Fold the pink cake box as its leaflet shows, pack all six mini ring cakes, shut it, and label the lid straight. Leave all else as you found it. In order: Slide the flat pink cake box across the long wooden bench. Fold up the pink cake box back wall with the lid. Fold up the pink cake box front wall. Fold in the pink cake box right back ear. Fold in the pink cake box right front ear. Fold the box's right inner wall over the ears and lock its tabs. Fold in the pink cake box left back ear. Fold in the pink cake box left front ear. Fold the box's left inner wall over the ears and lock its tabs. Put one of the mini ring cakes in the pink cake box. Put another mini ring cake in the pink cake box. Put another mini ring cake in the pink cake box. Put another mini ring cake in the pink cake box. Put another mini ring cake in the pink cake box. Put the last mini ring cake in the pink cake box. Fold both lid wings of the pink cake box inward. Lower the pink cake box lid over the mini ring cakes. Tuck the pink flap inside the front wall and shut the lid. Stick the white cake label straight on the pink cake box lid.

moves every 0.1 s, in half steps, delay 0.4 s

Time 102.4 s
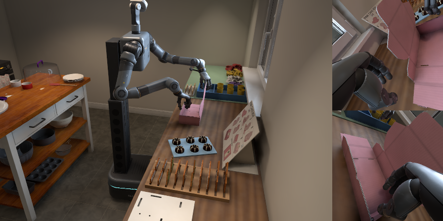C526 R532694663502600500594498535032t516522624i526570625m506571625r487540567e423658635 L583688736504600491457510590031t517476623i526430625m506429625r485429621e499640812

R494508519498538498500 L506528499505496503500
R494506519498536498500e490502539 L508528502506496501500
R494506519501536496500e494500519 L508530502506496501500
R494506517501534496500e500502508 L507528497504496501500
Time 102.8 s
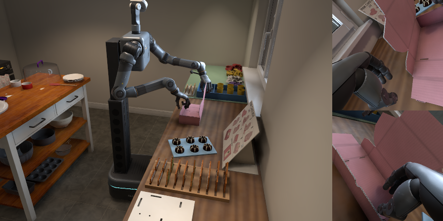C526 R531695666503600500599497511032t516522624i526570625m506571625r487540567e419661646 L584694737502600495454506589031t517476623i526430625m506429625r485429621e499641810

R496502509500520498500e503502503 L504516499
Re502500498
hold
R500500500
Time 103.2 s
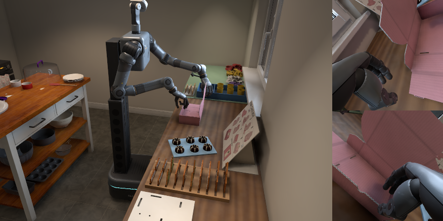C526 R529697671505600499598495479032t516522624i526570625m506571625r487540567e416662656 L585701737500600499451501587031t517476623i526430625m506429625r485429621e501643806

hold
hold
L498498500
R498500500
hold
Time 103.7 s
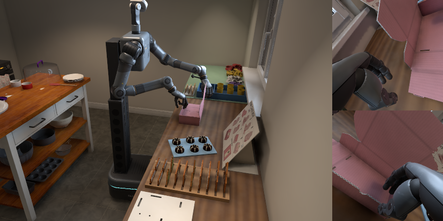C526 R529697672505600499596495474032t516522624i526570625m506571625r487540567e417662656 L586702737500600500450500587031t517476623i526430625m506429625r485429621e501643806

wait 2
Lt500502500i500497500m500499500
Lt499510502i501488502m500493501r500506497
Lt499523502i502477502m500481502r501519485
Lt500530499i503469499m500471501r502530465
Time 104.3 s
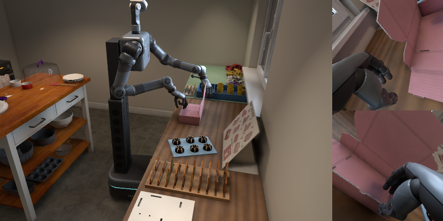C526 R529697672505600499596495474032t516522624i526570625m506571625r487540567e416661656 L586702737500600500451500587031t517477623i526430625m506429625r485429621e501643806

Lt501527496i502478497m500471499r501523456
Li501486496r500512464
Lm500491498r500502482
Lr500501493
Lt500501500r500500495
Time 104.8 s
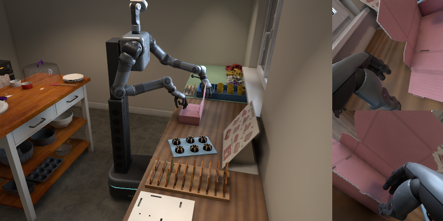C526 R529697672505600499596495474032t516522624i526570625m506571625r487540567e416661656 L586702737500600500450500587080t516501625i528402626m506407627r487455597e501643806

hold
hold
hold
R502522500500500502500t500506500i500496500m500495500
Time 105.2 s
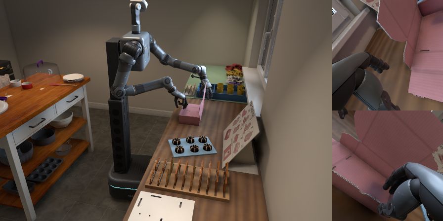C526 R529697672505600499596495474032t516522624i526570625m506571625r487540567e416661656 L586702737500600500450500587096t517513622i529398625m506393624r487460570e501643806

R502546500t500507500
R502554498500500502500t500507500i500495500m500495500
R502552498502498502500t500506500i500495500m500495500
R502544498i500495500m500495500
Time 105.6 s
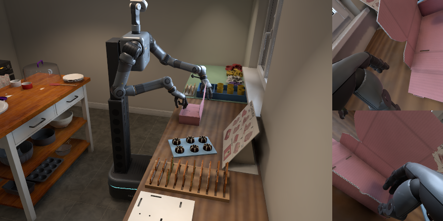C526 R529697672505600499596495474031t516522624i526570625m506571625r487540567e417662656 L586702737500600500451500587096t517513622i529398625m506393624r487460567e501643806

R500536498500500500500t501504499i500499500m500498500
R498520500t501512497i500495499m500495498r500500498
R498508500t500500499i500499500m500499500r500499500
Rt500498500r500500501
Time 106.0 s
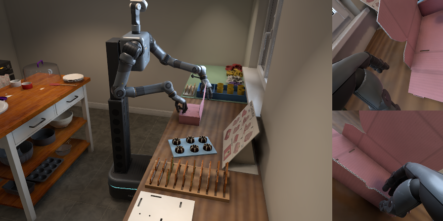C526 R529709672503600499597497475017t516531624i525564625m506564625r487540567e417662656 L586702737500600500451500587096t517513622i529398625m506393624r487460567e501643806

Ri500499501m500499501r500500501
Rt500497501i500496500m500495500
Ri500495500
Ri499494500m500495500
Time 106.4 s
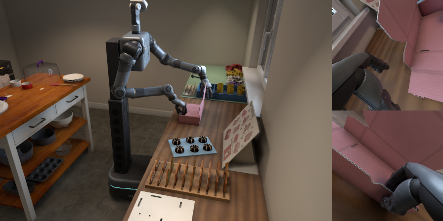C526 R529713672503600499597497475007t517537622i525561624m506560624r487540566e417662656 L586702737500600500451500587096t517513622i529398625m506393624r487460567e501643806

Rt500499500i500495500m500495500
Ri499494500m500495500
Rt501510497i500496498m500496498r500500499
Rt503524491i499490495m500492494r500500497
